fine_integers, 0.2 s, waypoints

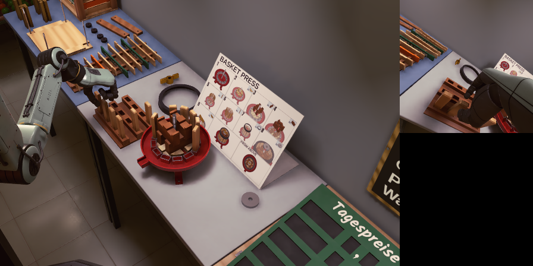R 316 413 125, 3 2 -100, 95 31 3, 17, tips 19 31 148, 20 82 150, 8 52 89, -14 49 80. Base. Camera 371 -740 1103, 17 68 -72, 97 -23 0
31574,41259,12514,18427,25295,486,1675,1922,3113,14842,2001,8174,15049,790,5221,8912,-1350,4885,7993,0,0,0

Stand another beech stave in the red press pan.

31577,41271,12103,18419,25298,507,1640,1970,3074,14841,1986,8140,15043,783,5237,8939,-1350,4886,8004,11,0,-1
